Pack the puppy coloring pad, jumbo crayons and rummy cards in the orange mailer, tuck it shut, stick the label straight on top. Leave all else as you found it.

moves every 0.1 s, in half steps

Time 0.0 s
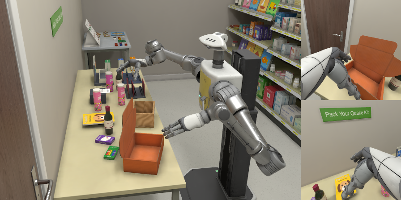C524 R464652693448564444416475548104t509490633i525612635m507613635r489613631e507638794 L527678571438567541567519571104t509510633i525388635m507387635r489387631e637706543

R502498502 L502498502
R502496502 L502496502
R502490502e500492500 L502490502e498490500
R502480502e500482500 L502480500e500482500
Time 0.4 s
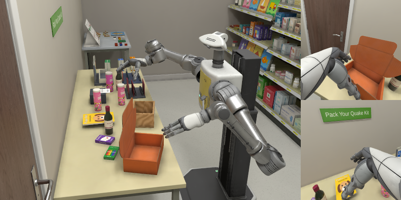C524 R464650693448564444416475548104t509490633i525612635m507613635r489613631e507637794 L527677571438567541567519571104t509510633i525388635m507387635r489387631e637705543

R504472502e500472500 L502470502e500472500
R504464502e498466500 L502462502e498464500
R502454502e498458500 L502454502e498456498
R502448500e500454498 L502448500e497450494
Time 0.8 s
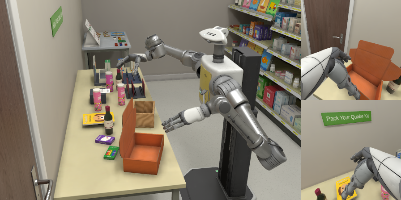C524 R464642693448564444416475548104t509490633i525612635m507613635r489613631e507630794 L527668571438567541567519571104t509510633i525388635m507387635r489387631e637698543

R502446500e500454498 L502446502e495448491
R502448502e500454500 L502448502e495450493
R502454502e500456500 L502452502e498456498
R502456502e500458500 L502456502e498458500
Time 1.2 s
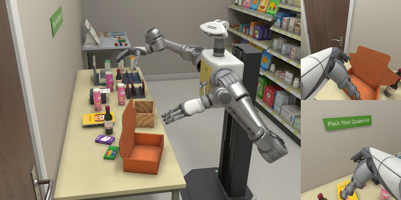C524 R464632693448564444416475548104t509490633i525612635m507613635r489613631e507620794 L527658571438567541567519571104t509510633i525388635m507387635r489387631e636687542

R502456502e500458500 L502454502e498458500
R502454502e500456500 L502454502e498456500
R502452502e500456500 L504452502e500454500
R504452502e500456500 L504452502e500454498
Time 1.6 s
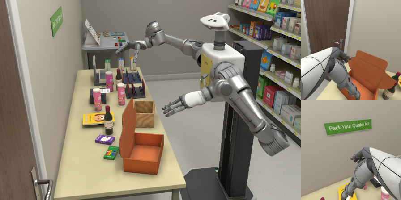C524 R464622693448564444416475548104t509490633i525612635m507613635r489613631e507611794 L527648571438567541567519571104t509510633i525388635m507387635r489387631e636678542

R504456502e500458500 L502454500e498456500
R502456502e500458500 L502456500e498456500
R502456502e500458500 L502456502e498458500
R502454502e500458500 L502454502e498456498
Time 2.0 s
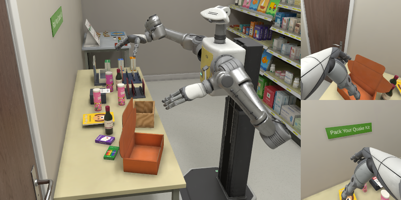C524 R464613693448564444416475548104t509490633i525612635m507613635r489613631e507601794 L527639571438567541567519571104t509510633i525388635m507387635r489387631e636669542

R502456502e500460500 L502456502e500456500
R502456502e500458500 L502456502e500456500
R504456502e500458500 L502456502e498456500
R504456502e500458500 L502454502e498458500
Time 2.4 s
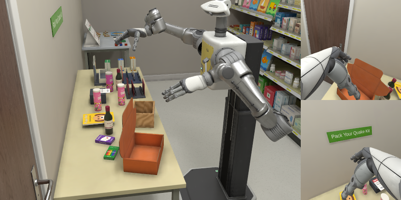C524 R464604693448564444416475548104t509490633i525612635m507613635r489613631e507592794 L527630571438567541567519571104t509510633i525388635m507387635r489387631e636659542

R502454502e500456500 L504454502e498456500
R502452502e500456500 L504452502e498454498
R502454502e500458500 L502454502e498454498
R502456502e500458500 L502454502e498456498
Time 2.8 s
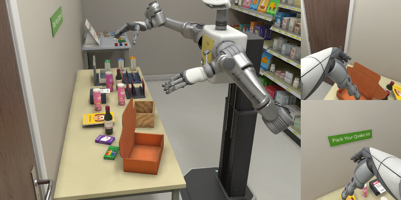C524 R464595693448564444416475548104t509490633i525612635m507613635r489613631e507583794 L527621571438567541567519571104t509510633i525388635m507387635r489387631e636650542

R502456502e500458500 L502456502e498458500
R504456502e500460500 L502456502e498458500
R504460502e500462500 L502460502e502460502
R502468502e498464500 L502468502e505466509
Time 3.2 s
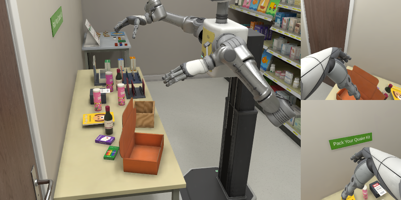C524 R464586693448564444416475548104t509490633i525612635m507613635r489613631e507574794 L527613571438567541567519571104t509510633i525388635m507387635r489387631e636641542

R502478502e500474500 L504476502e503476506
R504486502 L504486502e500488502
hold
hold
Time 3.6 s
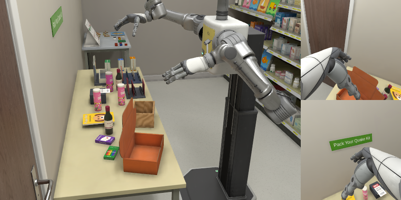C524 R464584693448564444416475548104t509490633i525612635m507613635r489613631e507570794 L527611571438567541567519571104t509510633i525388635m507387635r489387631e637638544

L502496502
hold
hold
B502498498
R502498502 B507490492
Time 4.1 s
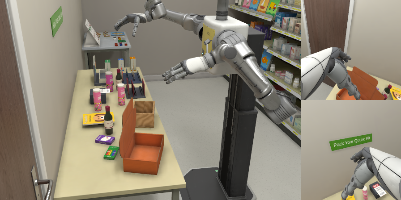C524 R464584693448564444416475548104t509490633i525612635m507613635r489613631e507570794 L527610571438567541567519571104t509510633i525388635m506387635r489387631e636638544

B515478483
B523466475
B530457468
B534450463
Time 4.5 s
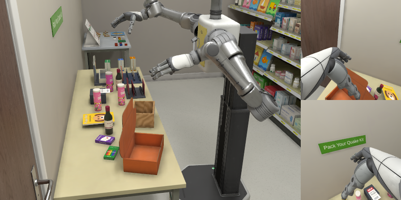C524 R456584714444564448420474554104t509490633i525612635m507613635r489613631e505571814 L510610588441567545572519567104t509510633i525388635m506387635r489387631e617638553

B535448461
B533450463
B530456467
B524464472
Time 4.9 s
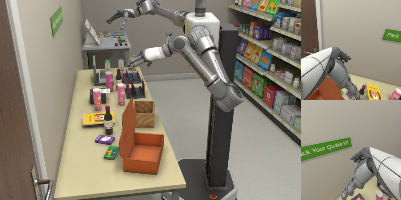C524 R443585751439564453426475562104t509490633i525612635m507613635r489613631e503570842 L484610620446568550579519559104t509510633i525388635m507387635r489387631e588638573

B517475480
B509487490
hold
hold
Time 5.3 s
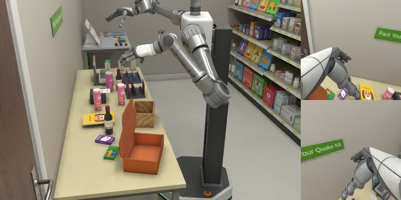C524 R441584764438564455428475565104t509490633i525612635m507613635r489613631e504570853 L477610632448568552581519556104t509510633i525388635m507387635r489387631e579638580

hold
hold
hold
hold
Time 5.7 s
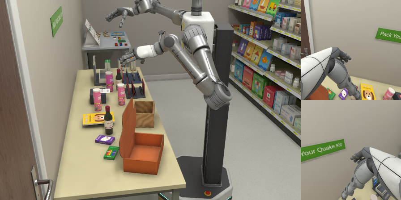C524 R441584762438564456428475565104t509490633i525612635m507613635r489613631e504570852 L477610630448567553581519556104t509510633i525388635m507387635r489387631e578638580

hold
hold
hold
L502498502502500500500
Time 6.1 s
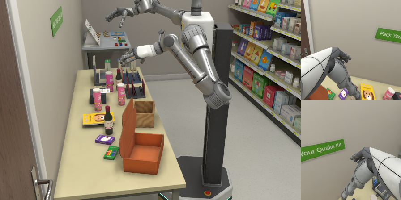C524 R441584762438564456428475565104t509490633i525612635m507613635r489613631e504570853 L477610630448567553581519556104t509510633i525388635m507387635r489387631e579638580

L497500508506500499500
L492502515512500497500
R502500504 L486504523521500494500
L481506530531498491500
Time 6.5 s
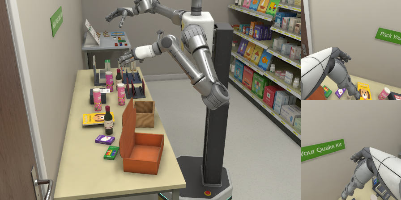C524 R441584763438564456428475565104t509490633i525612635m507613635r489613631e504570852 L475611633450563559581512557104t509510633i525388635m507387635r489387631e576639580

L474508540539498488500
L469510547546498484500
L464510557550498479500
L464512565553496473500
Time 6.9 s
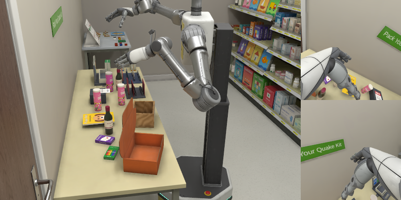C524 R441584762438564456428475565104t509490633i525612635m507613635r489613631e504570853 L468613643455547576580483558104t509510633i525388635m506387635r489387631e564643581

L461514575555496467500
L458516582558494461500
L459518588557492453500e394502514
L461520595551490447500e390490513
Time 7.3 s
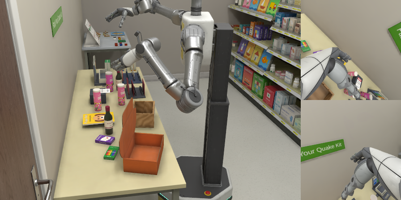C524 R441584763437564456428475565104t509490633i525612635m507613635r489613631e504570852 L460616661462524589567440545104t509510633i525388635m506387635r489387631e544645584

L464524597546488442500e388484519
L470528602540486440500e387480523
L476536600534482435500e387472527
L483540595525476432500e385462529
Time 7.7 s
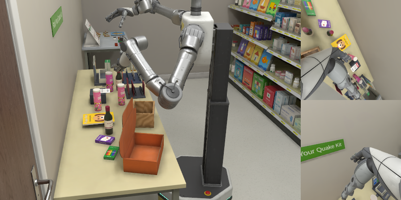C524 R441584763437564456428475565104t509490633i525612635m507613635r489613631e504570853 L452622682460513591529408526104t509510633i525388635m506387635r489387631e521642589

L489546589515472431500e386454533
L494550580505466432500e390448538
L500554566496462435500e398440538
L503554551490456441500e406432539
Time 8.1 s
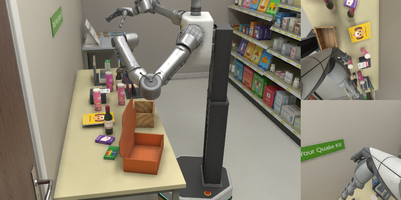C524 R441584763437564456428475565104t509490633i525612635m507613635r489613631e504570852 L450633698449530581476405520104t509510633i525388635m506387635r489387631e499631596

L505554533483452446500e416430536
L506552517476448453500e422426539
L506548501474444461500e432424540
L503542488471442469500e440424536
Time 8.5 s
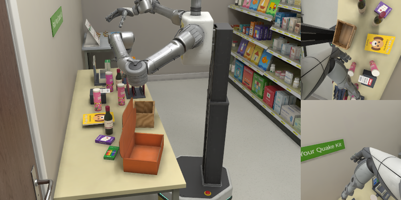C524 R441584763437564456428475565104t509490633i525612635m507613635r489613631e504570853 L450646701438559552440422516104t509510633i525388635m507387635r489387631e483616604

L500534476470442477500e448426537
L499526468470444483500e457430534
L498518462471446489500e465434531
L498512460474448495500e473442528
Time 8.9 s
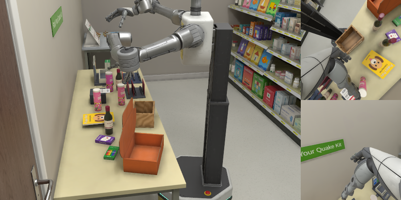C524 R441584763437564456428475565104t509490633i525612635m507613635r489613631e504570853 L449653693433574511426433504104t509510633i525388635m507387635r489387631e474601610

L496506459476452500500e478446524
L496502463478458502500e480452524
L495500467482466504500e486462519
L497496472485472505500e491470511
